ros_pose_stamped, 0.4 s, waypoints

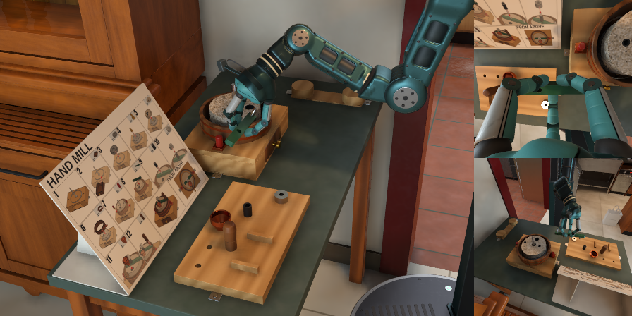R 544 -47 989, 40 -3 -92, -72 -63 -29, 22, tips 0 -16 150, 13 8 150, -22 13 153. Base. Camera 504 1232 1785, 3 -82 -57, -100 0 -6
pose: {position: {x: 0.5438, y: -0.0469, z: 0.9893}, orientation: {x: -0.883, y: 0.423, z: -0.191, w: 0.074}}
gripper: {position: 0.0216}
thumb: {thumb_x: 0.0000, thumb_y: -0.0163, thumb_z: 0.1498}
index: {index_x: 0.0134, index_y: 0.0078, index_z: 0.1496}
middle: {middle_x: -0.0221, middle_y: 0.0128, middle_z: 0.1534}
base: {forward: 0.0000, left: 0.0000, turn_left: 0.000}

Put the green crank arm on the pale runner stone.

pose: {position: {x: 0.5496, y: -0.1954, z: 1.0249}, orientation: {x: -0.899, y: 0.429, z: -0.084, w: 0.013}}
gripper: {position: 0.0067}
thumb: {thumb_x: 0.0000, thumb_y: -0.0117, thumb_z: 0.1474}
index: {index_x: 0.0068, index_y: 0.0037, index_z: 0.1461}
middle: {middle_x: -0.0057, middle_y: 0.0029, middle_z: 0.1455}
